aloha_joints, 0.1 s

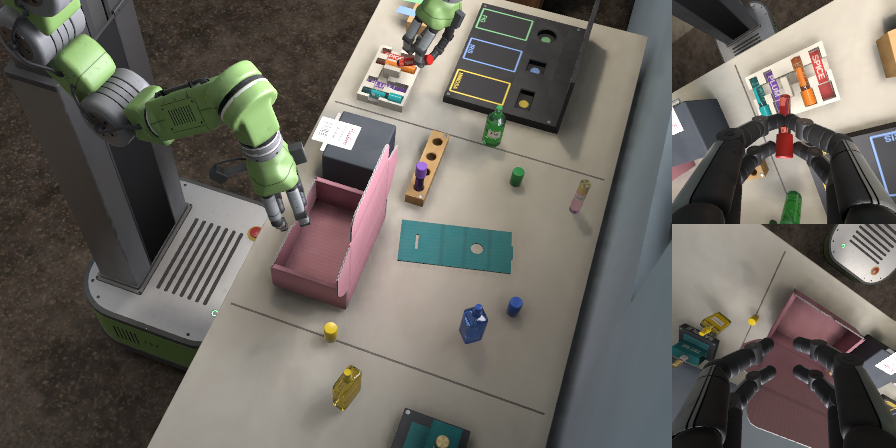R joints 10 -28 61 97 72 -159 -61, 439 -249 1025, 24 0 -97, -51 85 -13, 20, tips 18 -18 147, 18 18 147, -18 18 147, -18 -18 147. L joints 13 4 58 35 65 -145 -67, 496 267 910, -22 -16 -96, 38 90 -24, 0, tips 18 7 146, 18 -6 145, -18 -15 146, -18 18 146. Torso joints 781. Base. Camera 763 -905 2094, -20 51 -83, 93 36 0
[0.229, 0.065, 1.017, 0.610, 1.127, -2.537, -1.172, 0.00, 0.018, 0.007, 0.146, 0.018, -0.006, 0.145, -0.018, -0.015, 0.146, -0.018, 0.018, 0.146, 0.174, -0.480, 1.068, 1.693, 1.262, -2.773, -1.059, 0.16, 0.018, -0.018, 0.147, 0.018, 0.018, 0.147, -0.018, 0.018, 0.147, -0.018, -0.018, 0.147, 0.781, 0.000, 0.000, 0.000]

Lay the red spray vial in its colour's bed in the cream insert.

[0.241, 0.192, 0.986, 0.413, 1.030, -2.599, -0.943, 0.00, 0.018, 0.005, 0.145, 0.018, -0.004, 0.144, -0.018, -0.010, 0.145, -0.018, 0.012, 0.145, 0.173, -0.480, 1.068, 1.693, 1.262, -2.773, -1.059, 0.16, 0.018, -0.018, 0.147, 0.018, 0.018, 0.147, -0.018, 0.018, 0.147, -0.018, -0.018, 0.147, 0.781, 0.000, 0.000, 0.000]
